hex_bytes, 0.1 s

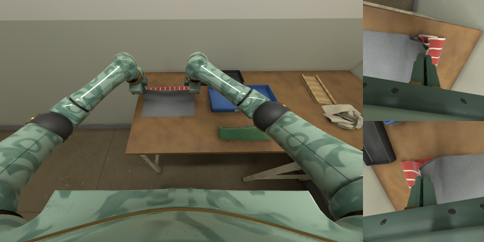R 59 455 482, 1 91 41, 2 41 -91, 2. L -202 455 481, -1 91 41, 0 -41 91, 2. Base. Head 0 58. Camera 545, 0 85 53, 100 0 0

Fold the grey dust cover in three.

7F98437F582F7FC800F957FA7BF7EA7D77FA7FCFB3800800800800800
